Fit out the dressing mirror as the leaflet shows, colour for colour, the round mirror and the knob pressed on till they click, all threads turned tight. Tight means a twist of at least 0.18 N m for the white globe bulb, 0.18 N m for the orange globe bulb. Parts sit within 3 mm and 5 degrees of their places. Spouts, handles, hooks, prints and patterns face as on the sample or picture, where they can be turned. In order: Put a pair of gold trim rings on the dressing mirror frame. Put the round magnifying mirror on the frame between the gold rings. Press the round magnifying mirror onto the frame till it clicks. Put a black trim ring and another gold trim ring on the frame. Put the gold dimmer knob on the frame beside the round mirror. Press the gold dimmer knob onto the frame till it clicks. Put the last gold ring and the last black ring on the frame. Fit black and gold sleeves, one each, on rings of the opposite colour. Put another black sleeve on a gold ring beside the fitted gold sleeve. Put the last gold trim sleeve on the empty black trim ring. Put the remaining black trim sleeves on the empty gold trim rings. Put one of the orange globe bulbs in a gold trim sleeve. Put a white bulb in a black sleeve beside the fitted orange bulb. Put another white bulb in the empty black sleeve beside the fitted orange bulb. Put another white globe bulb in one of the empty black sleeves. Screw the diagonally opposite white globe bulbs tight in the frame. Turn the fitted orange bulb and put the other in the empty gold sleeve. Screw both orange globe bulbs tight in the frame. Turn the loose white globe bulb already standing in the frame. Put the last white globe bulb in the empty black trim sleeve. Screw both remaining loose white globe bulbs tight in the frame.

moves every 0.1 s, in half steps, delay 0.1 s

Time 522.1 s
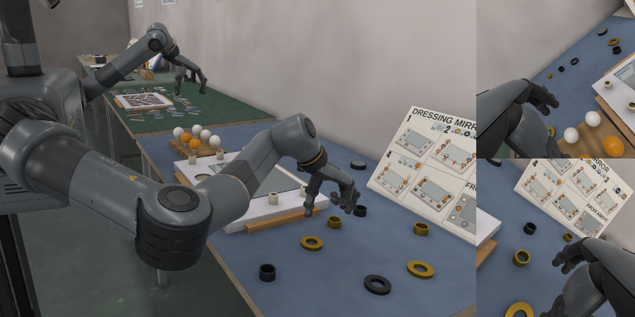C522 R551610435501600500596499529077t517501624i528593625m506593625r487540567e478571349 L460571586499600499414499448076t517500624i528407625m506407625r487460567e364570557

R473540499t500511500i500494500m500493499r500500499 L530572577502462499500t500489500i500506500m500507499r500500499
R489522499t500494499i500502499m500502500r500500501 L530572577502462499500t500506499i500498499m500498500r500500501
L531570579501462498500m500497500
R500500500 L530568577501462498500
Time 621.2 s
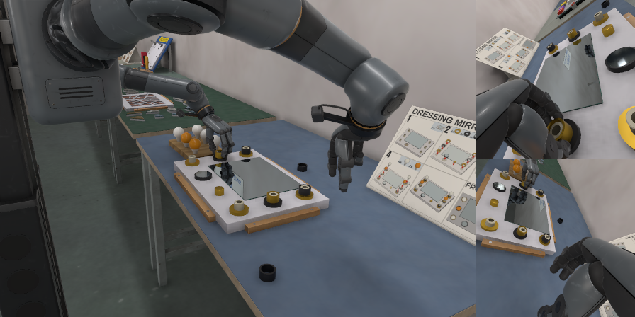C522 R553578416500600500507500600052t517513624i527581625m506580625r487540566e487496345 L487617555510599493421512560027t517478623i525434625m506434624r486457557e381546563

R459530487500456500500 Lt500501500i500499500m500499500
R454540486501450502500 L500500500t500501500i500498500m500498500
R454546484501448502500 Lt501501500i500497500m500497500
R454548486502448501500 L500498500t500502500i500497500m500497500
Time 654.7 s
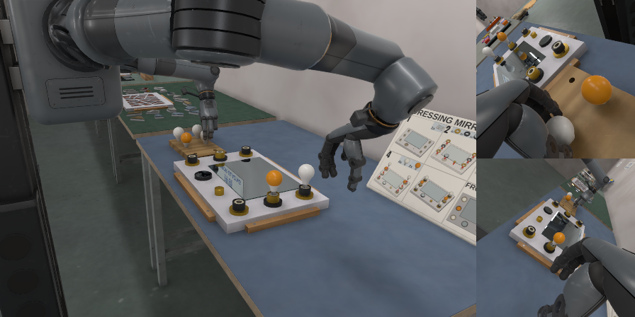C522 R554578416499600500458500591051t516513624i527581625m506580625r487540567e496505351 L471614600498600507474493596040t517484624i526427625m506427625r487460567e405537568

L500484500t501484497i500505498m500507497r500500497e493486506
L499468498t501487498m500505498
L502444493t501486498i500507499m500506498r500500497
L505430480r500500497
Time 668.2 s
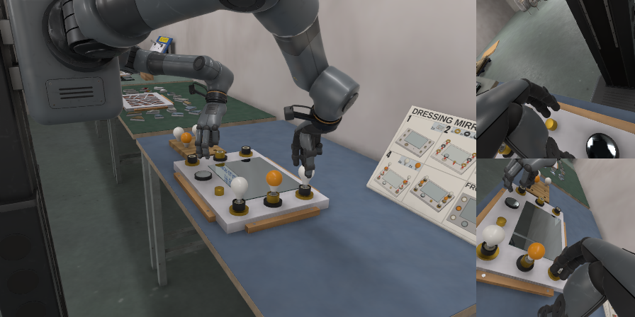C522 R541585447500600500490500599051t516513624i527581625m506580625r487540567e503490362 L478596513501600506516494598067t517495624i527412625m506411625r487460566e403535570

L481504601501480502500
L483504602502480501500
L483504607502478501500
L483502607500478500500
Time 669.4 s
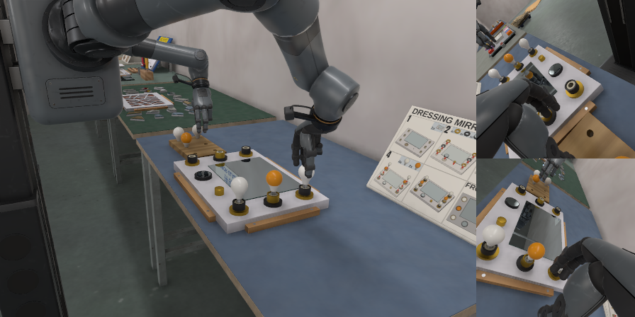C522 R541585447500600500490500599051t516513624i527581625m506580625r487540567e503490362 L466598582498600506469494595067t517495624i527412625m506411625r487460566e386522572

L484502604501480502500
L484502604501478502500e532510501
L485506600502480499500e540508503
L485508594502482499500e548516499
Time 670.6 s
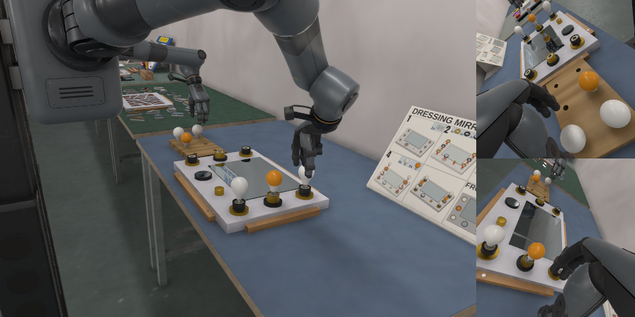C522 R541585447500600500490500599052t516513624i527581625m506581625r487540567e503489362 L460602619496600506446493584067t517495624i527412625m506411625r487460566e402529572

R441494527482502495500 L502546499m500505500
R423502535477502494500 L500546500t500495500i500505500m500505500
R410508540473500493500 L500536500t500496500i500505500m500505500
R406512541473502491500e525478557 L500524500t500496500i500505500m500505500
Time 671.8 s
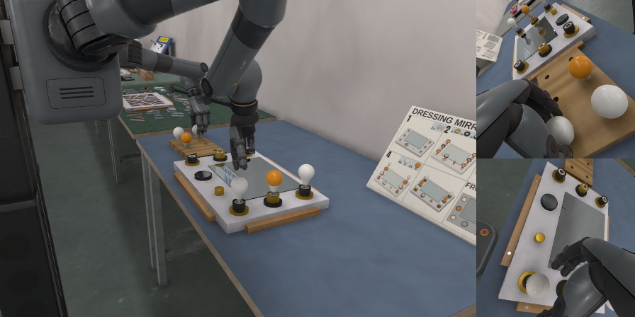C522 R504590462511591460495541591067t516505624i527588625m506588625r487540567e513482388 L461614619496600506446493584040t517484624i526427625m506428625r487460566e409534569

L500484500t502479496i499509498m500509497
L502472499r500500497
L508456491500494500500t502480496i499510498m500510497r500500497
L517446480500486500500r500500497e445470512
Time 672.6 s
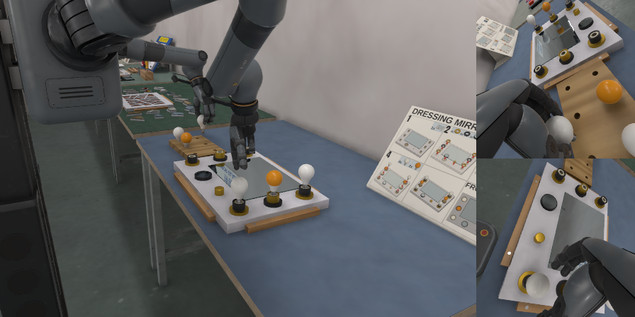C522 R504590462511591460495540591067t516505624i527588625m506588625r487540567e513482388 L471600609495600505429492570037t517482623i526428624m506429624r487460559e392525573

L570484430499460498500
L569484428498458499500r500499499
L569484428497458497500
L570484430499460496500
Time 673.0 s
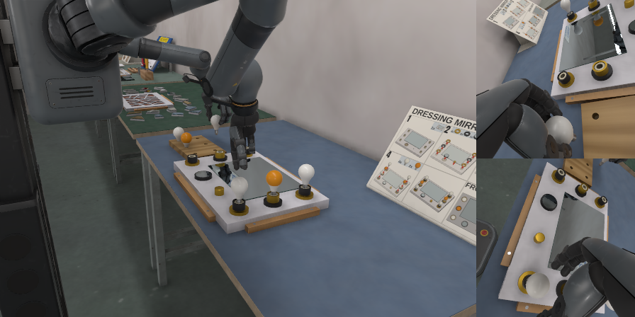C522 R504590462511591460495540591067t516505624i527588625m506588625r487540567e513482388 L486597594493600503411492545037t517482623i526428624m506429624r487458557e390523573

L571484430499460498500
L571484430499460498500e525502501
L566488433499462498500
L561492437499464498500
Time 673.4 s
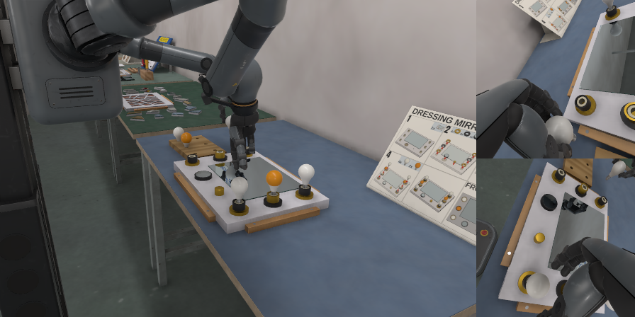C522 R504590462511591460495540591067t516505624i527588625m506588625r487540567e513482388 L501594579493600502402493517037t517482623i526428624m506429624r487458557e395524573

L546500451498470501500
L532504468499480498500
L515504485499490498500
L503502495500496500500
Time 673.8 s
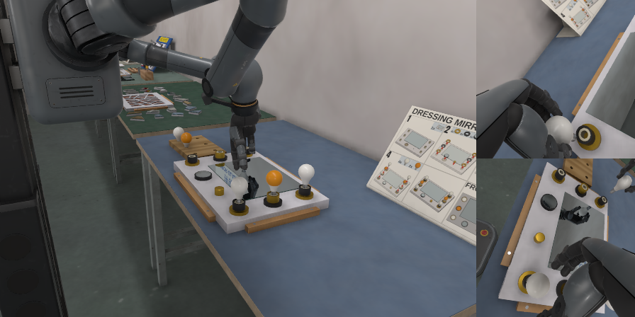C522 R504590462511591460495540591067t516505624i527588625m506588625r487540567e513482388 L510594569493600500400493498037t517482623i526428624m506429624r487458557e400529572

hold
hold
R500500500 L500500500
Re503524482
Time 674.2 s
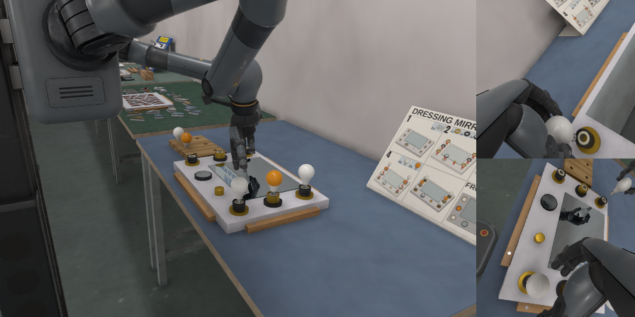C522 R504590462511591460495540591067t516505624i527588625m506588625r487540567e513482388 L510594569493600500400493497037t517482623i526428624m506429624r487458557e400529572

Re504546472
Re505554465
Re503554468
Re501554473
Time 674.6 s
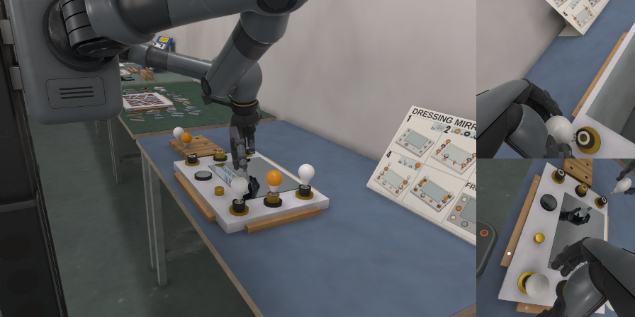C522 R504590462511591460495540591067t516505624i527588625m506588625r487540567e514493381 L510594569493600500400493497037t517482623i526428624m506429624r487458557e400529572

Re499552473
R498500501e496554480
R498500501e495554483
Re493556483
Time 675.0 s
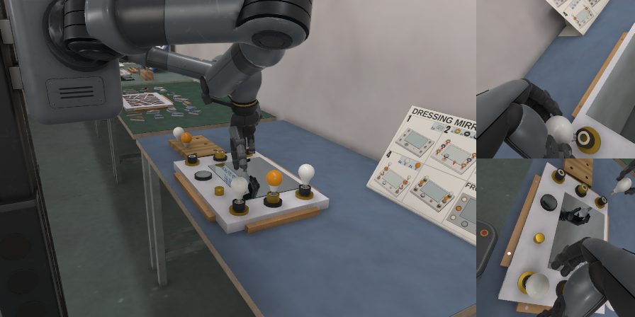C522 R504590462511591460495540591067t516505624i527588625m506588625r487540567e513504376 L510594569493600500400493497037t517482623i526428624m506429624r487458557e400529572

Re494546487
Re495538489
hold
hold
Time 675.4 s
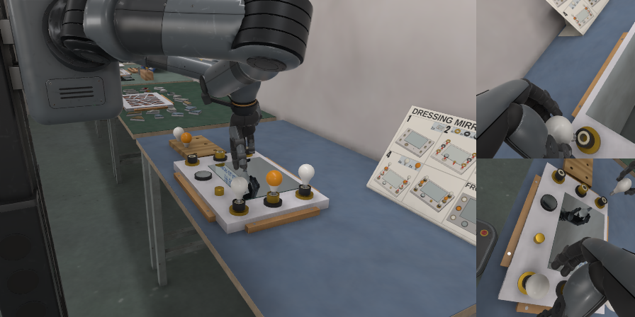C522 R504590462511591460495540591067t516505624i527588625m506588625r487540567e512510373 L510594569493600500400493497037t517482623i526428624m506429624r487458557e400529572

hold
hold
R498522499t501504500i500496500m500495500 L501510496
R495542497 L504520491499500502500
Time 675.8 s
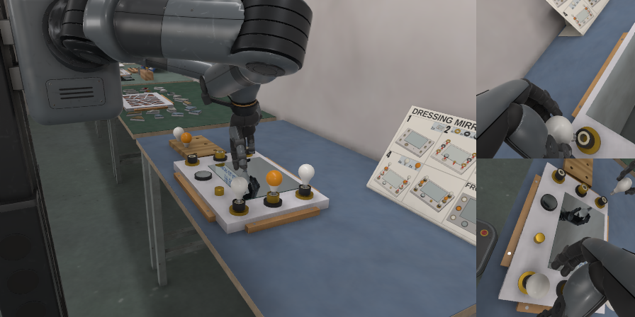C522 R504592462511591460495540591065t516506624i527588625m506587625r487540567e512511374 L510595569493600500400493497037t517482623i526428624m506429624r487458557e400529572

R496552495m500495500 L505524488499500504500
R499550496t500503500i500496500m500495500 L505520490501500504500
R499540498500500500500t500504500i500496500m500495500 L501516496t503479496m500509498r500499500
R498526501i500496500m500495500 L499514498
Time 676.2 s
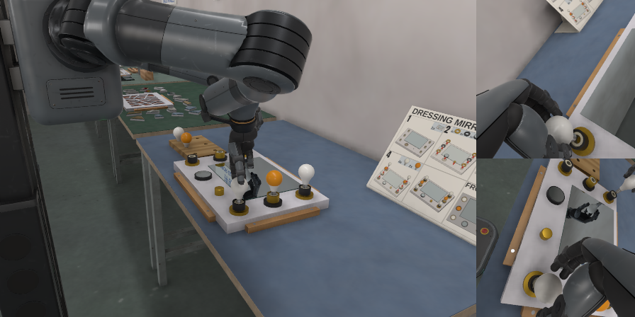C522 R504602461510591460495541591055t517510624i527582625m506580625r487540567e512517375 L511599567490600500401490497037t517482623i526428624m506429624r486458557e403532571

R498512501t500504500i500495500m500495500 L498514501
Rt500504500i500495500m500495500 L498516501
Rt500504500i500495500m500494500 L499516498
R500500500500504500500t500504500i499494500m500494500 L501514498500504500500
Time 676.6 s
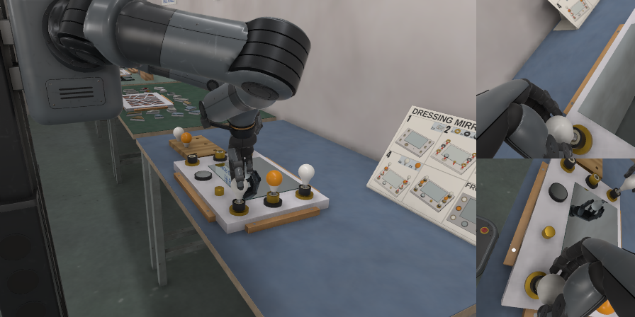C522 R503604461511591460495540591044t517515624i526576625m506574625r487540567e512518375 L511603567490600500401490497037t517482624i526428624m506429625r486457557e403534570

R502500499500522500500t500504500i499494500m500494500 L500508500500522500500
R504498501500546500500t500499500i499494500m500494500 L499506498500544500500e516476506
R506500500500566500500t500501500i500498500m500499500 L500506500501564502500
R508502498500580500500t501509499i500496499m500496498r500500499 L499506502501578502500
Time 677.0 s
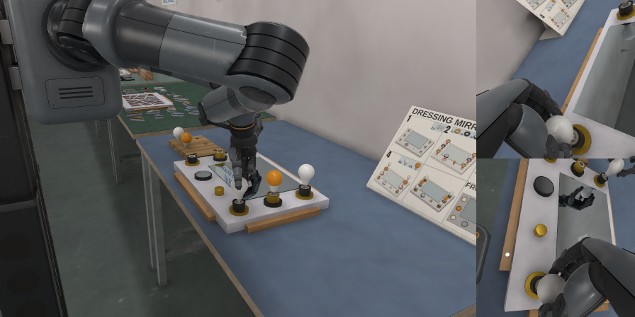C522 R504604461498591459523540588039t517515624i526572625m506570626r487540567e511521374 L511603567490599503404490526036t518482624i526428624m506429625r486457557e407530571

R509500495500590500500t501517497i499493498m500493497r500500497 L497506503501588502500
R509500495500598500500t502521496i499490497m500490496e496518499 L497508503500594500500
R507500496498600499500i499489497r500500497 L497508505500596500500
R507500494498600499500t501520496i499487497m500488496r500500497 L497508505501598502500
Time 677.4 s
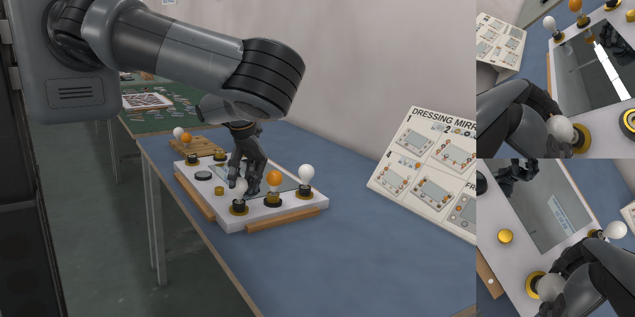C522 R504604460471591471576541551036t517518624i526572625m506570625r487540563e510526374 L511603566495600508443490582036t519481624i526427624m506429625r486457557e418532568

R506500492499598498500r500500497 L497508505501598502500t500481496i499511498
R504500493500600500500r500500497 L497508505501598502500
R502500491500600500500e495522504 L498510507502598501500
R500500492499600498500r500501497e495522505 L498510507502598501500e587484446
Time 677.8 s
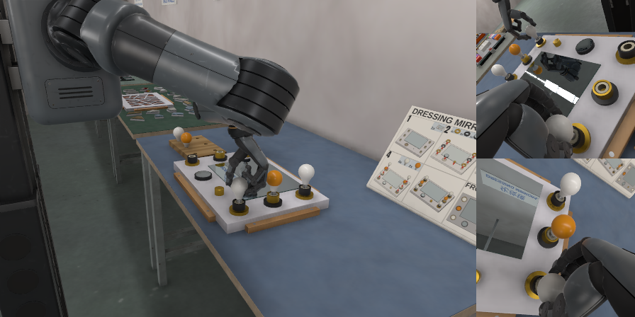C522 R504604460458591500590541485036t517518624i526571625m506569625r487540560e509532374 L511603566502600509513490599036t518480623i526427624m506428625r486457557e436532559

R498500492498600499500e491526505 L498508507503598503500e578482446
R498500492498598501500e490528503 L498508509503596503500e564492446
R496500493498588501500i499489498r500501499e490526501 L500508508502586501500e543498461
R496500495498568501500e492520500 L500508506502566501500
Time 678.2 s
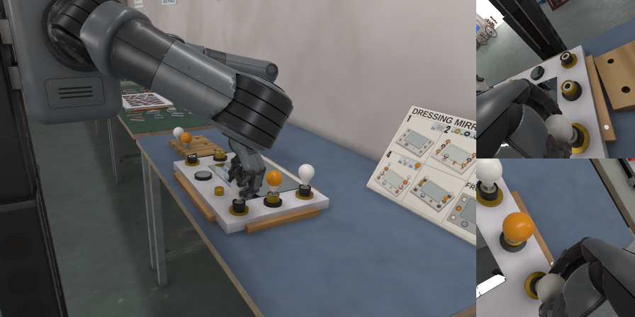C522 R504604459469591527557541429036t517517624i526570625m506568625r487541557e506538375 L510603566508600506574490567036t517480623i526427625m506428625r486457557e449529549

R497500497498540501500 L500508506502540501500t501482496m500511497
R499500498498516501500
L500508506500504500500
hold
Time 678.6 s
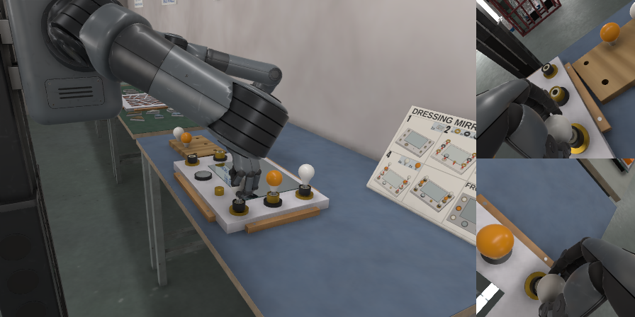C522 R504604459474591532543541419036t517517624i526570625m506568625r487542557e506540375 L510603566509600504584490553036t516480623i526427625m506428625r486457557e450529548

hold
R500498500t501520496i499491498m500492497r500501499 L499506502t502484497i499510498m500510497
Rt500509499i500496499m500496499 L498504499t501493499i500505499m500505499
Rt500499500i500501500m500500499r500499500 L496502495t500499500i500499500m500499500
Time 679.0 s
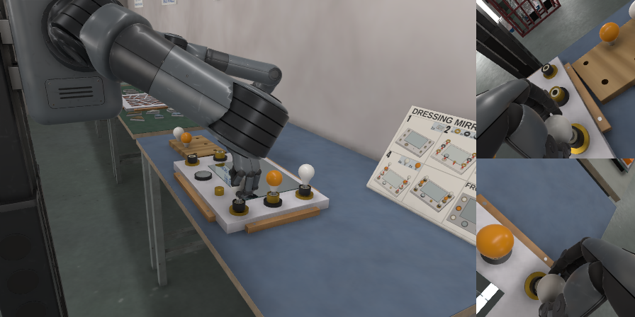C522 R504604459474591532543541419036t517517624i526570625m506568625r486543556e506540375 L510603566509600505585490552037t516481623i526427624m506428625r486457557e449529549

R500498500m500501500r500499501 L496500495t500501500
Rt500499500i500502500m500501500 Li500498500m500498500
R500498500500496500500t500498500i500502500m500502500 L499500496500496500500t499500500i500497500m500497500
R502498501500476500500t500496500i500504500m500504500 L499500496502476499500t499502500i500496500m500496500
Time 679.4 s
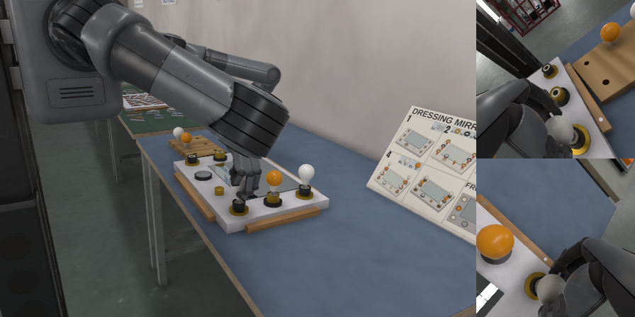C522 R504604459473591531544540420041t516514624i526573625m506570625r487542557e506539375 L510603566509599505584490553042t516484624i526425624m506426625r486457557e448529550

R503500503500450500500t500493500i501509500m500512500r500499504 L499500496501450498500t500505500i501494500m500492500r500502504
R504500505501424502500t500496500m500510500r500498506 L499500498503422495500t501505500m500494500r500501505
R504500507501406502500t501500500r500498506 L500500500503402495500r500501505e440500546
R502500508502400499500t500503500r500500505 L499500498505394495500t501500500r500501505
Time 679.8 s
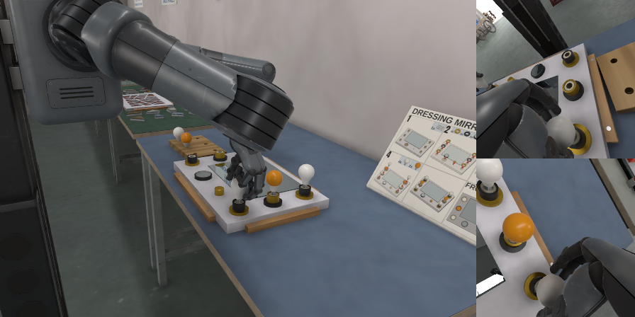C522 R504604460461591513578541453056t517509624i527581625m506581625r487540563e508535375 L510604565506599512544486589054t517489624i527419624m506419625r487458562e440530557

R500500508502400499500e512464497 L501498498505394496500t500499500i500499500r500501505
R500500508500398500500r500500502 L501498498505392496500
R498498509500398500500 L503498497505392496500
R496500507501398502500r500500501 L503498497504392499500e430488530
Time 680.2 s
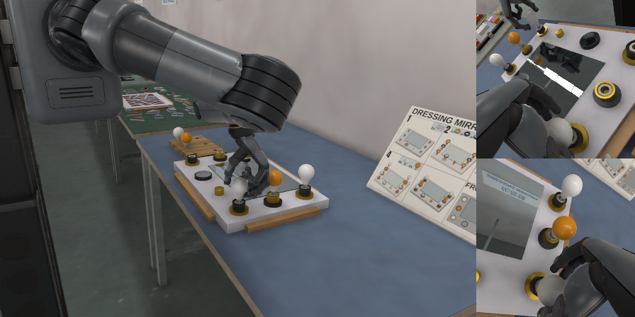C522 R505604461463591482589540521053t517512624i527581625m506582625r487540566e510528375 L510604565495598518466481592053t517488624i527419624m506418625r487459566e423530566

R495500505501398502500 L504498499504394499500
R497500505500400500500 L504500499504396501500
R493500504500402500500 L504500499503398503500
R493500504501400502500e507470502 L504498501503398503500e475518501
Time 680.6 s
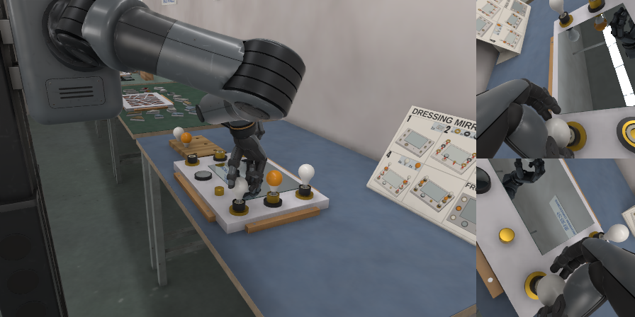C522 R504604461485591461549541577053t517512624i527581625m506582625r487540567e511524374 L510604565479597512411476539053t517488624i527419624m506418625r487459566e413528570

R492500500501400502500e508468506 L505500503503396503500
R492500500500398500500e508472506 L503500503502392506500
R491500498500398500500e509470510 L502500506500394506500
R493500498501398502500 L502502506498394507500
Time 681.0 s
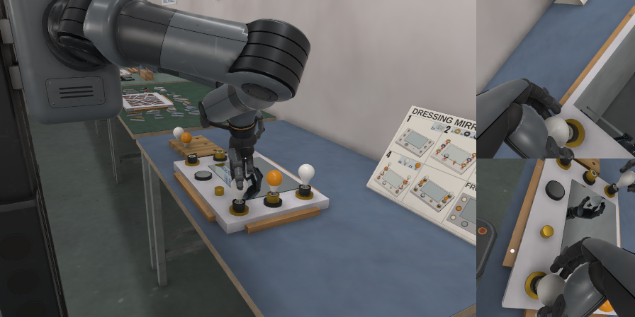C522 R503604461517591462481541589053t516512624i527581625m506582625r487540567e513517376 L511603565473596493411472463053t517488624i527419624m506418625r487459566e412533569

R495498495501398502500 L500500506498394507500
R494500493500398500500 L500500506497394505500
R494500493500398500500 L498500507495392505500
R496500493498398501500 L495500505495392504500e534518480
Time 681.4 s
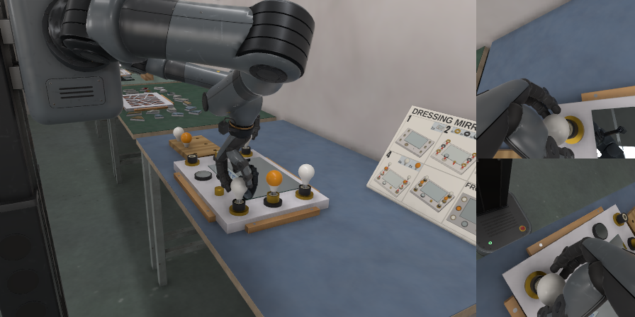C522 R503604461539591484424541551053t516512624i527581625m506582625r487540567e514512379 L511604566484594472466468412053t517488624i527419624m506418625r487459566e418539565

R498498492498396501500 L493500504495392504500e531508485
R500500492501398502500 L493500504492394502500e529510485
R502500491501398502500 L494500502492394500500e524518481
R504500491500396500500 L493500498494392500500
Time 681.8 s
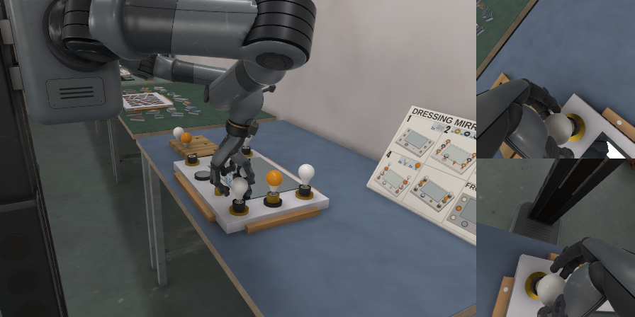C522 R502604460538591516410540483053t516512624i527581625m506582625r487540567e516508383 L510603566510593464540463416053t517488624i527419624m506418625r487459566e424542561

R504500493500396500500 L491502498493394498500
R505500495500398500500 L493502498495412497500e504518486
R507498496500398500500 L495500497496432499500
R507500496500398500500e503486518 L498498499498462499500
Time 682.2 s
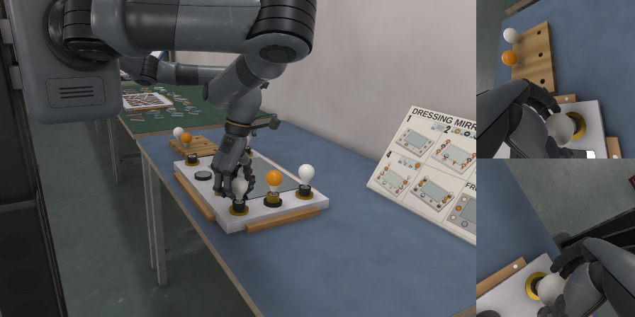C522 R503604460516591538448541425053t516512624i527581625m506582625r487540567e517506387 L510604566533591475583460461053t517488624i527419624m506418625r487459566e425546558

R507500496500400500500e502484516 L500500500
R506500498500416500500
R504500501500436500500
R502500501500462500500
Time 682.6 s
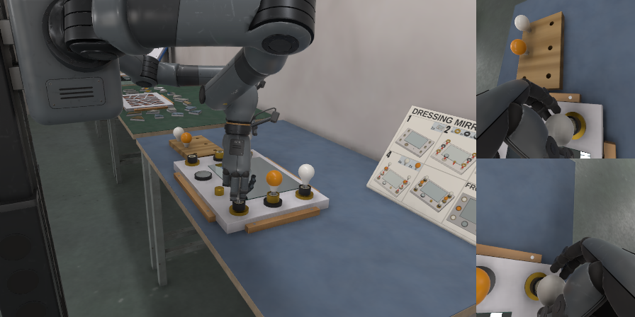C522 R503604459490591540503541409053t516512624i527581625m506582625r487540567e517504389 L510604566534591477585459466053t517488624i527419624m506418625r487459566e425547557

hold
hold
Rt500502500i500498500m500497500 L499500502t500498500i500502500m500503500
R498500501t500505500i500495500m500495500 Lt500495500i500505500m500505500
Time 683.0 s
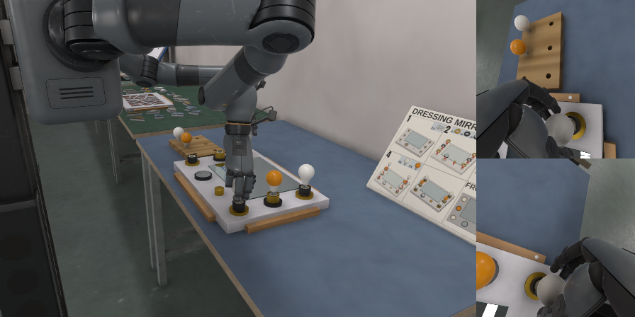C522 R503604459488591540509541409053t517512624i527581625m506581625r487540567e517504389 L510604566534591477584459465052t517488624i527419624m506419625r487459566e425547557

Rm500494500 L499500504t500495500m500505500
Rt500504500i499494500m500494500 L499500504t500495500i500505500m500506500
Rt500499500i499494500m500494500 Lt500496500i500505500m500506500
R500500500500504500500i499494500m500494500 L500500500500502500500t500501500m500506500
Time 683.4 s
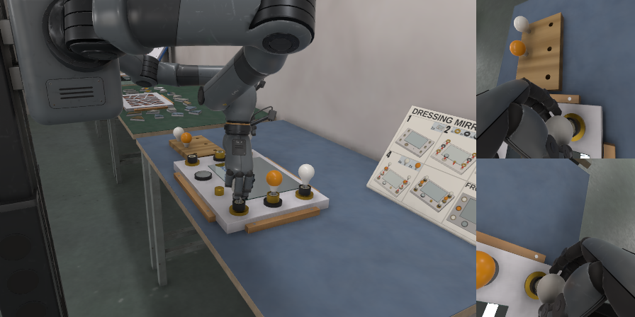C522 R503604459488591540508541409042t516515624i526574625m506573625r487540567e517504389 L510604567534591477584459465041t517483624i526425624m506427625r487459566e425547557

R498500499500524500500i499494500m500494500 L501500502502522499500i500504500m500506500
R496500501500550500500i500498500m500494500 L503500503502548499500i500504500m500500499
R492498502500580500500t501502499i500497499m500499499 L505500505500574500500i500504500
R491500505499598498500t501510499i500494499m500496498r500500499e498508492 L509500504500592500500t500495500i500501500m500504499e496476516
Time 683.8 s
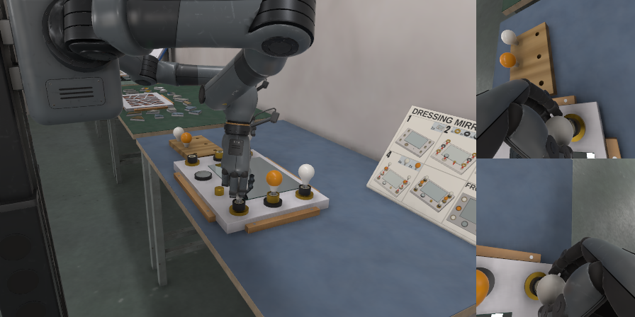C522 R503604459503591541476541412039t516514624i526571625m506569625r487540567e517505388 L510604567525591467568459440040t517485624i526428625m506428624r487459566e424545559

R491500507499608498500t501517498i499491498m500493497r500500497e498508492 L509500504500602500500t501488498i500504499m500508498r500500498e495472518
R492498509500608500500t501521496i499488497m500490496e496510487 L511500501500604500500t501484498i500506499m500510498r500500497e492476517
R494500508500608500500r500500497e495512483 L510500499502602499500t501483497i499507498m500510497r500500497e492480515
R496500509500610500500t502520496i499486496m500488496r500500497e495512481 L510500497502602499500t501482496i499508498m500511497r500500497e491480513
